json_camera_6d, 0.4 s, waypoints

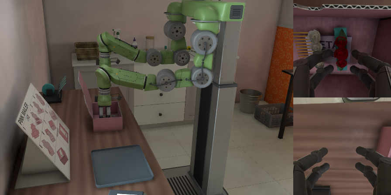R -254 -99 1702, -5 93 35, 25 36 -90, 55, tips 18 -36 146, 18 35 147, -18 36 146, -18 -35 147. L -223 117 1474, -5 93 36, 20 36 -91, 36, tips 19 25 146, 18 -27 146, -18 -25 146, -18 25 146. Base. Camera 1475, 2 -93 -36
{"right": {"position": [-0.254, -0.099, 1.702], "rotation": [0.966, -0.045, 0.255, 0.253, 0.355, -0.900], "gripper": 0.055, "thumb": [0.018, -0.036, 0.146], "index": [0.018, 0.035, 0.147], "middle": [-0.018, 0.036, 0.146], "ring": [-0.018, -0.035, 0.147]}, "left": {"position": [-0.223, 0.117, 1.474], "rotation": [0.978, -0.021, 0.206, 0.200, 0.359, -0.912], "gripper": 0.036, "thumb": [0.019, 0.025, 0.146], "index": [0.018, -0.027, 0.146], "middle": [-0.018, -0.025, 0.146], "ring": [-0.018, 0.025, 0.146]}, "base": [0.000, 0.000, 0.000]}

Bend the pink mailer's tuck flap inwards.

{"right": {"position": [-0.253, -0.099, 1.702], "rotation": [0.966, -0.044, 0.255, 0.253, 0.356, -0.899], "gripper": 0.055, "thumb": [0.018, -0.036, 0.146], "index": [0.018, 0.036, 0.147], "middle": [-0.018, 0.036, 0.146], "ring": [-0.018, -0.036, 0.147]}, "left": {"position": [-0.222, 0.092, 1.465], "rotation": [0.978, -0.021, 0.206, 0.200, 0.359, -0.912], "gripper": 0.039, "thumb": [0.019, 0.029, 0.146], "index": [0.018, -0.030, 0.147], "middle": [-0.018, -0.029, 0.146], "ring": [-0.018, 0.029, 0.147]}, "base": [0.000, 0.000, 0.000]}
